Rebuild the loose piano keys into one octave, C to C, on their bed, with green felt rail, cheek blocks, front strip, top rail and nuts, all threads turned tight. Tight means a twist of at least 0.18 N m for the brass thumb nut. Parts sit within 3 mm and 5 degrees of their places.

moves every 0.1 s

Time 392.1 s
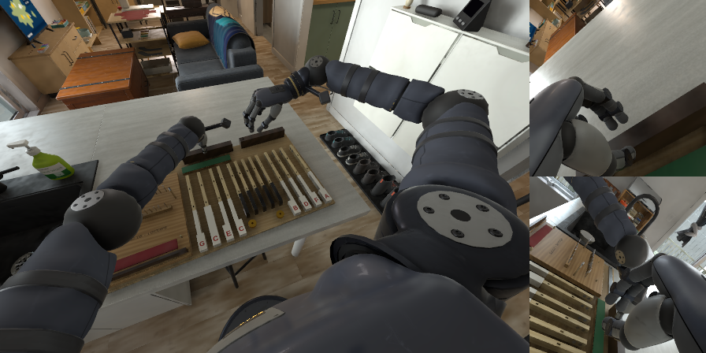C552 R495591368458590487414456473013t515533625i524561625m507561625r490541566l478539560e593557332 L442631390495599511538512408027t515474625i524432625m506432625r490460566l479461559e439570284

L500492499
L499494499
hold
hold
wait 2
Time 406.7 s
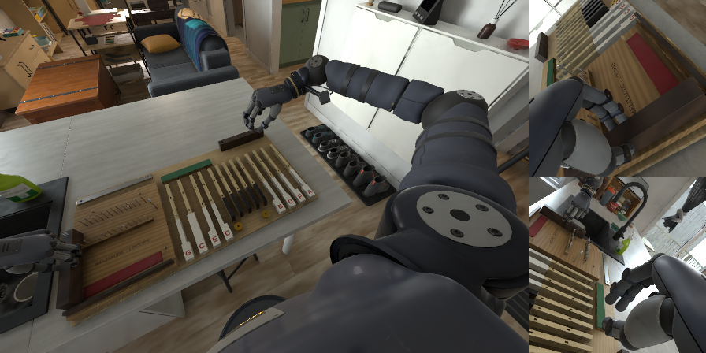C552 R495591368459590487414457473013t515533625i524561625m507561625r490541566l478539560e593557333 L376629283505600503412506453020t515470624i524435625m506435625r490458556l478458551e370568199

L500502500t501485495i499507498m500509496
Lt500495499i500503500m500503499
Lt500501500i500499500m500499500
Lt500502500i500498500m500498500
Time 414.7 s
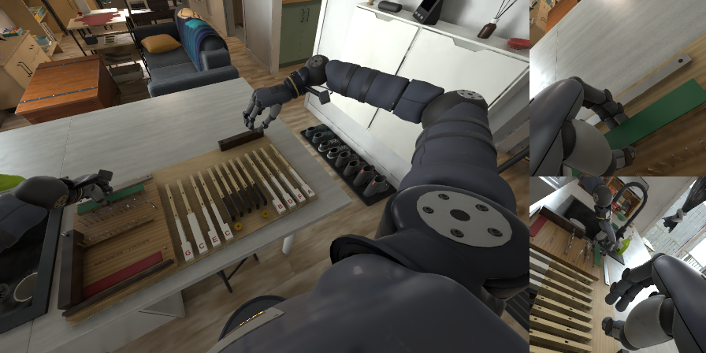C552 R495591368459590487414457473013t515533625i524561625m507561625r490541566l478539560e593557332 L377631332499600504548504413025t515473624i524433626m507433626r490457556l478459551e375571230

hold
L500500500501500500500
L500501499502501500500
L500503499
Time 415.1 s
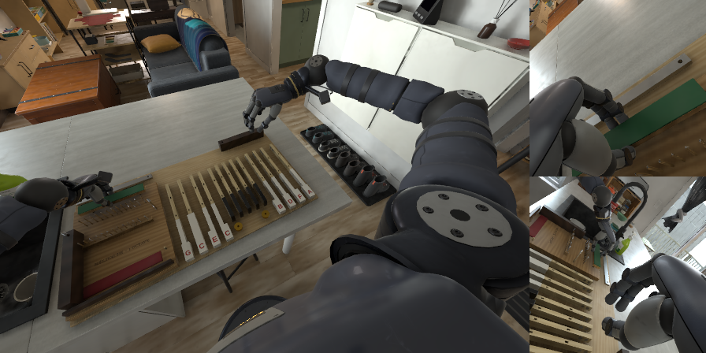C552 R495591368459590487414457473013t515533625i524561625m507561625r490541566l478539560e593557332 L377632332499600505548505412025t515473624i524433626m507433626r490457556l478459551e374572229

L500503499
L500504500
L500504500
L500504500
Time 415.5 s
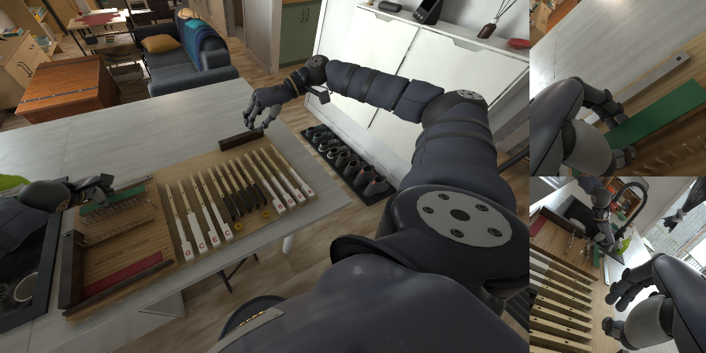C552 R495591368459590487414457473013t515533625i524561625m507561625r490541566l478539560e593557333 L377633332499600505548505412025t515473624i524433626m507433626r490457556l478459551e375572229

L500503500
L500503500
L500502500
hold
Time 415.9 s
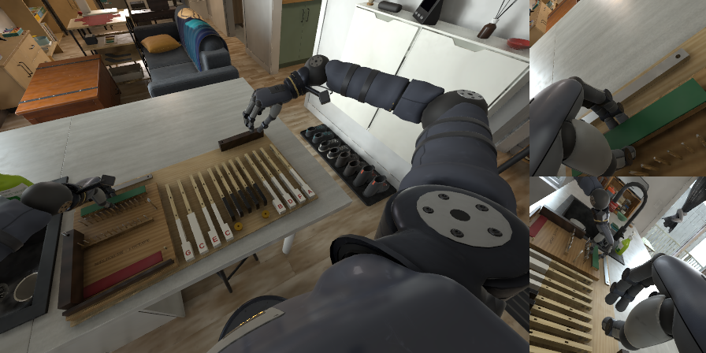C552 R495591368459590487414457473013t515533625i524561625m507561625r490541566l478539560e593557333 L377635332499600505548505412025t515473625i524433626m507433626r490457556l478459551e375573229

hold
L501501499502500501500
L501502499503500502500
L500502499
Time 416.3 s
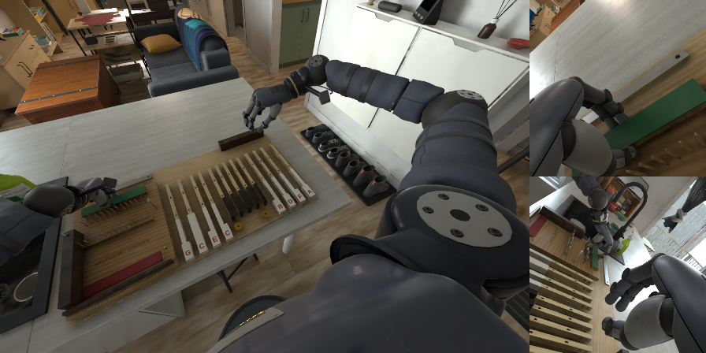C552 R495591368459590487414457473013t515533625i524561625m507561625r490541566l478539560e593557333 L378635332497600508547508412025t515473625i524433626m507433626r490457556l478459551e375574229

L500502500501500500500t501486496i499506498m499507497
Lt500495499i500502499m500502499
Lt500501500i500499500m500499500
Lt500502500i500498500m500498500
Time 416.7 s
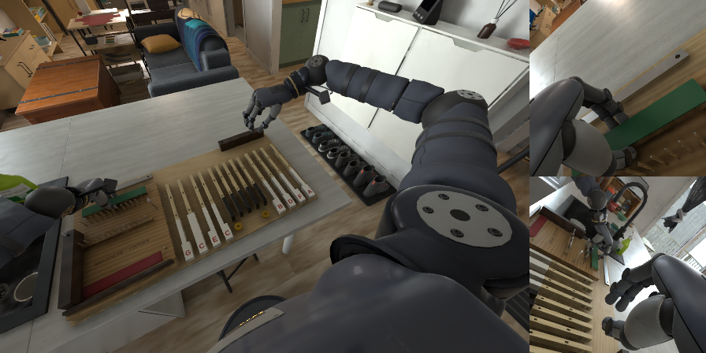C552 R495591368459590487414457473013t515533625i524561625m507561625r490541566l478539560e593557333 L378636332497600509548509412028t515475625i524432625m507432626r490457556l478459551e375574228

Lt500503500i500497500m500497500
Li500497500
Lt500502500i500498500
Lm500499500
Lt500502500
L500498499
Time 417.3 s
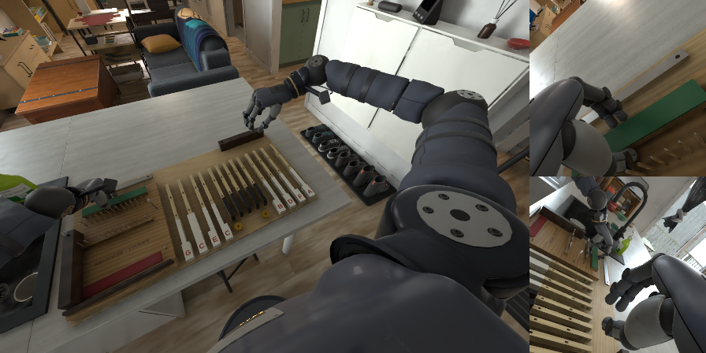C552 R495591368459590487414457473013t515533625i524561625m507561625r490541566l478539560e593557333 L378636332498600508547509412033t515477624i524429625m507429626r490457556l478459551e375574228

L500494499
L501489500t501502500
L501487500t501500500r500500501l500500501
L500492500t500499500r500502504l500501503
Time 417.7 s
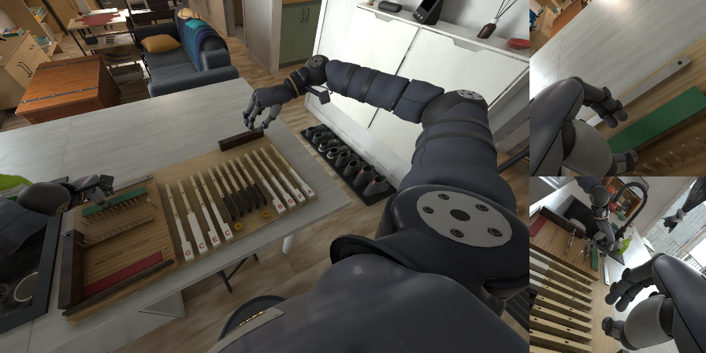C552 R495591368459590487414457473013t515533625i524561625m507561625r490541566l478539560e593557333 L378631332497600509548509412035t516479624i524429625m507429626r490457556l478459551e374573228

L499497500i500501500r500501503
Lt499499500r500502506l501502505
Ll501500504
L500499500t500499500r499500504l500500503
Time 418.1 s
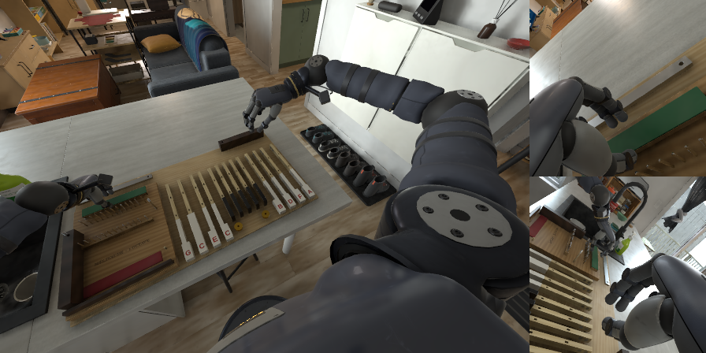C552 R495591368459590487414457473013t515533625i524561625m507561625r490541566l478539560e593557333 L378631332498600509548509412033t515477624i524430625m507429626r490460563l479460557e374573228

L501495500r500500502l500500502
L501490500r500500502
L503484499500503500500r500500502l500500501e497490499
L506479499500506500500t500496500i500504500m499505500r500500502l501501502e496487498
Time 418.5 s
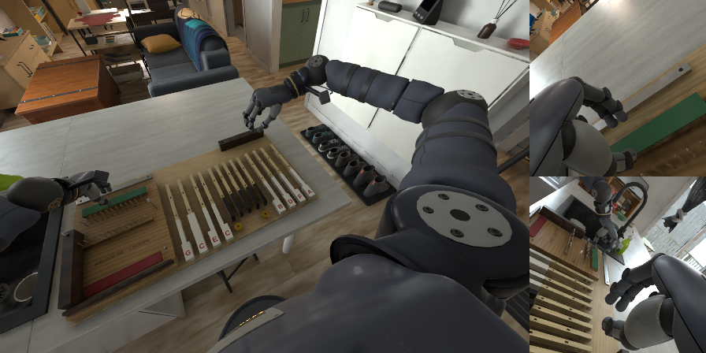C552 R495591368459590487414457473013t515533625i524561625m507561625r490541566l478539560e593557332 L379626332498600509545509411032t515477624i524430625m507429626r490459565l478460558e374571227

L514479498499513501500t500495500i500505500m499506500e496487497
L523483497499520501500t500495500i500505500m500506500e496489495
L531489497499527500500t500495500i500505500m500506500e497491496
L536494496499533500500t500496500i500504500e498492498
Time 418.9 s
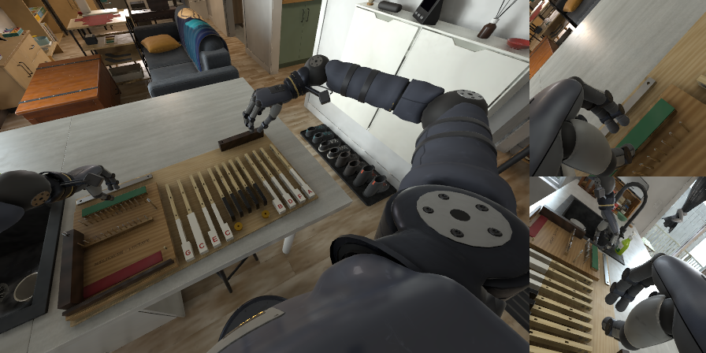C552 R495591368459590487414457473013t515533625i524561625m507561625r490541566l478539560e593557333 L389620331499600508514508401018t515470624i524437625m506437626r490460566l479461560e372566226

L538496496499535500500t500496499m500503499r500500499l500499499
L539498496499536500500t500498500
L540497497499536500500
L540497497499536501500m500499500
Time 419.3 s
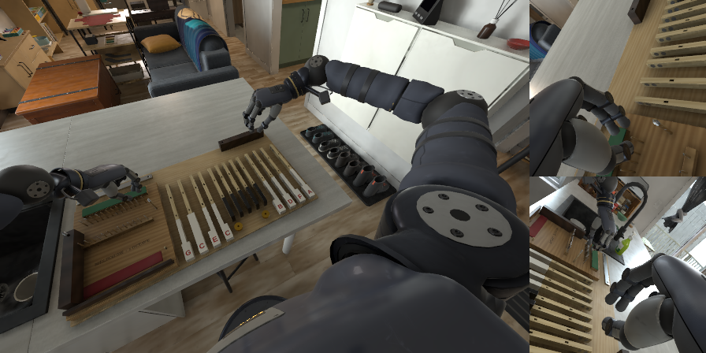C552 R495591368459590487414457473013t515533625i524561625m507561625r490541566l478539560e593557333 L406619329502600506462506408014t515468624i524438625m506439625r490460566l479461559e372564228

L541497496499536500500r500500501l500500501
L539498496498535500500
L536501497499533500500
L532506497499529500500
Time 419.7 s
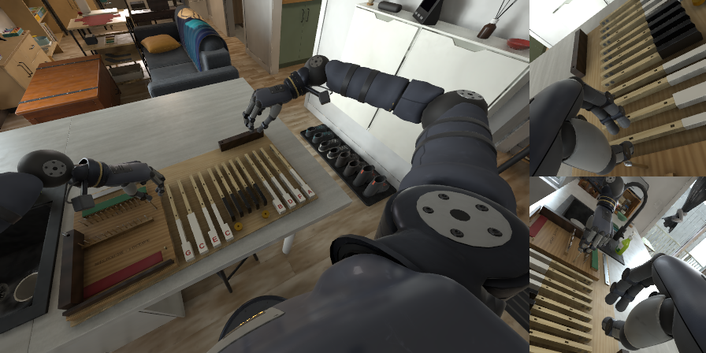C552 R495591368459590487414457473013t515533625i524561625m507561625r490541566l478539560e593557333 L422619327503600503423504437014t515468624i524438625m506438625r490460566l479461560e376567237

L524516497499522500500e511509519
L515524498500514501500
L507530499500507501500
L502530500
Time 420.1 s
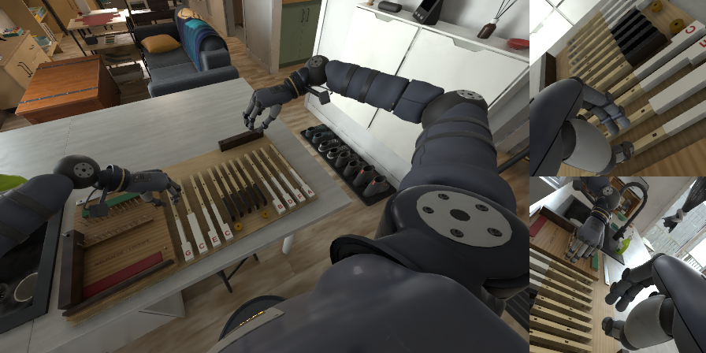C552 R495591368459590487414457473013t515533625i524561625m507561625r490541566l478539560e593557333 L428629327503600502412503452014t515468624i524438625m506438625r490460566l479461560e380572242

L500524500
L500515500
L500507499
hold
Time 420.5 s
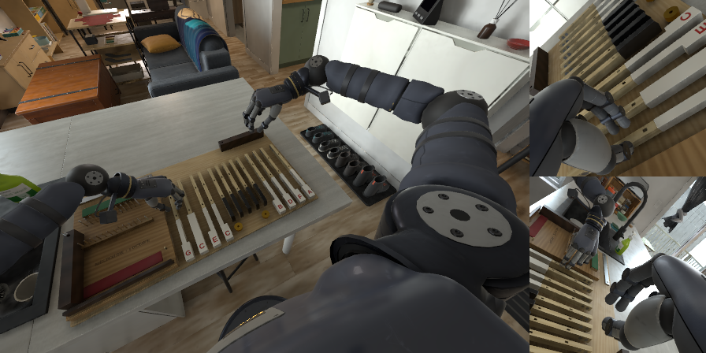C552 R495591368459590487414457473013t515533625i524561625m507561625r490541566l478539560e593557332 L428635327503600502412503452014t515468624i524438625m506438625r490460566l479461560e382576242

hold
hold
L499503500
L499506500
L500509500
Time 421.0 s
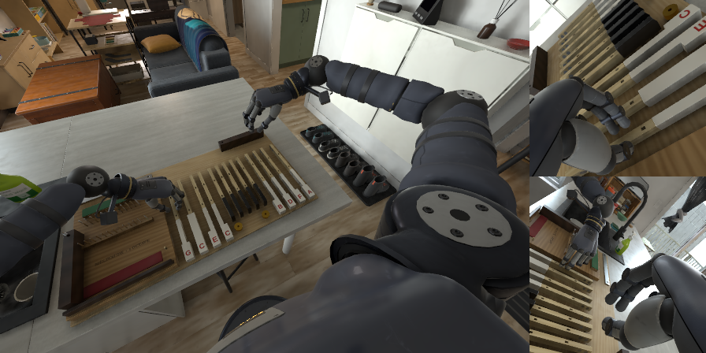C552 R495591368459590487414457473013t515533625i524561625m507561625r490541566l478539560e593557333 L428636327503600502412503452014t515468624i524438625m506438625r490460566l479461560e382577242

L501508500
L501507500
L500504500
hold
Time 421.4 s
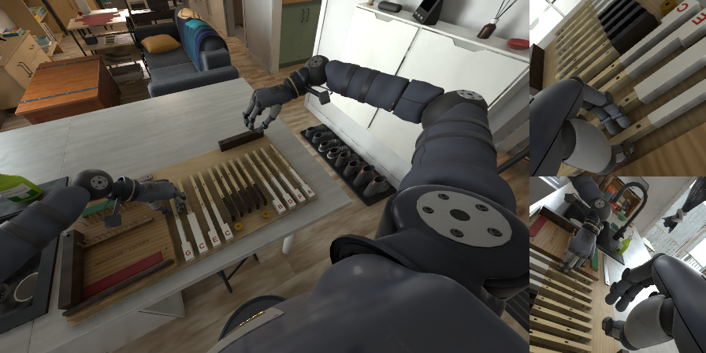C552 R495591368459590487414457473013t515533625i524561625m507561625r490541566l478539560e593557333 L428639327503600502412503452014t515468624i524438625m506438625r490460566l479461560e383578242

hold
Lt500496500i500504500m500504500
Lt500495500i500505500
Lt500495500i500505500m500504500
L500501500t500499500i500502500m500500501
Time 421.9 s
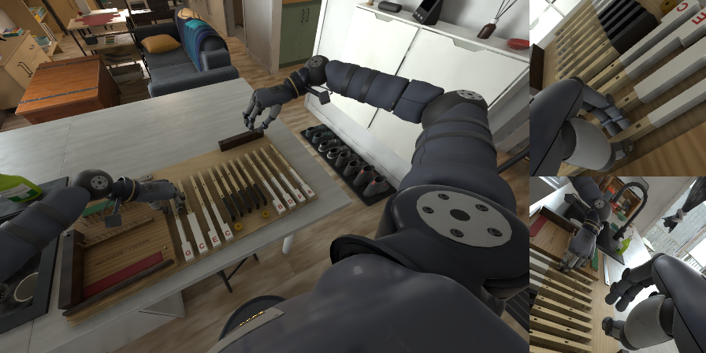C552 R495591368459590487414457473013t515533625i524561625m507561625r490541566l478539560e593557333 L428639327503600502412503452009t515465625i524442626m506441625r490460566l479461560e382578242

Lt500494498i499503499m500502499r500500499l500500499
Lt501488496i499505498m500505498r500500497l500500497
Lt501484494i498507497m499507496l501500497
Lr500500497
Li499508497r500500497l501499498
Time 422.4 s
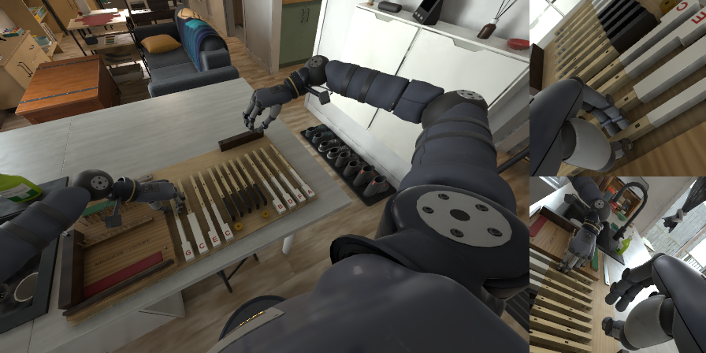C552 R495591368459590487414457473013t515533625i524561625m507561625r490541566l478539560e593557333 L428639327503600502412503452006t515464624i524442625m506442625r490460562l479460556e383579242

Ll500500498
Lr500500497l500500498
L500499500r500500497l500500498
L500495499
L500490500r500499497l500499498
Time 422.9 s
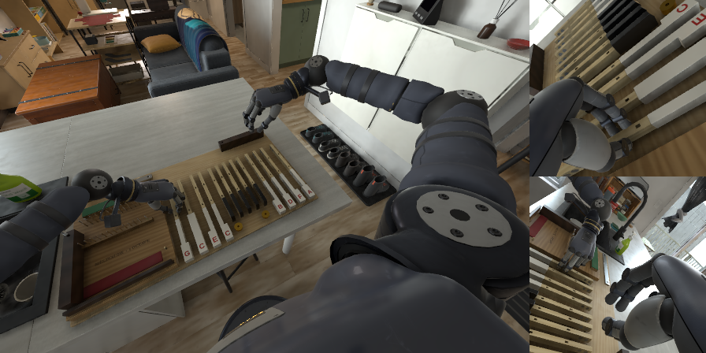C552 R495591368459590487414457473013t515533625i524561625m507561625r490541566l478539560e593557332 L428638326503600502412503452006t515464624i524443625m506442625r491460559l479460554e382578242

L500483500e496490500
L500475500500500499500e494485500
L499468499r499499499l500499498
L498465499
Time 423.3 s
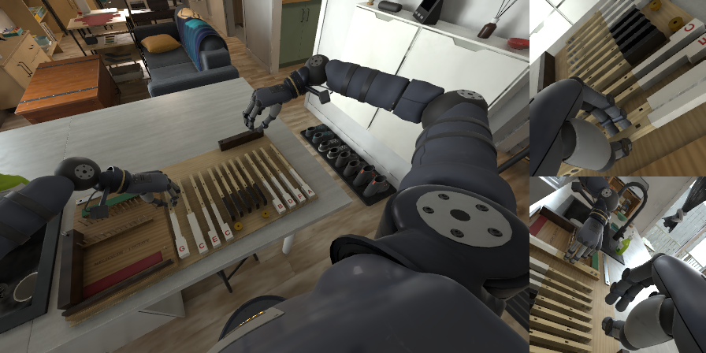C552 R495591368459590487414457473013t515533625i524561625m507561625r490541566l478539560e593557333 L428627326503600502412504452006t515464624i524443625m506442625r490458557l478459551e380573242

L492465497
L482469493r500499499
L469474488
L458479484e488487478
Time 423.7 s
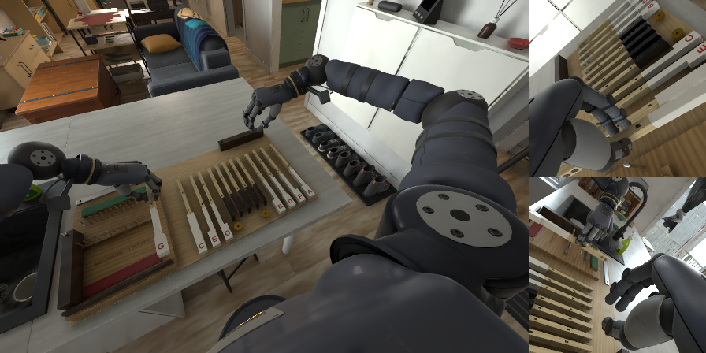C552 R495591368459590487414457473013t515533625i524561625m507561625r490541566l478539560e593557332 L418614323503600502412504452006t515464624i524443625m506442625r490457556l478458551e376567238

L450483480
L448487479
L455495482
L465503487
